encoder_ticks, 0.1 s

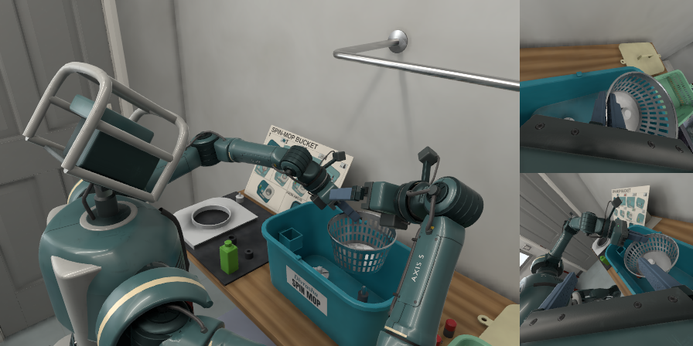R joints 82 52 -39 85 -50 91 -13, 461 -202 416, 3 89 -46, 89 -23 -39, 110. L joints 99 18 -86 87 -110 60 58, 590 -52 259, 58 -41 -70, -38 -90 21, 5. Torso joints 362. Base. Camera -22 -684 810, 43 78 -45, 87 -48 -2
2984,2641,1604,3017,1484,3082,1897,110,3171,2252,1072,3036,801,2735,2703,5,362,0,0,2048

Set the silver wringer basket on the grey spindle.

2984,2641,1604,3018,1484,3081,1898,110,3135,2208,1049,3011,749,2706,2739,0,362,0,0,2048
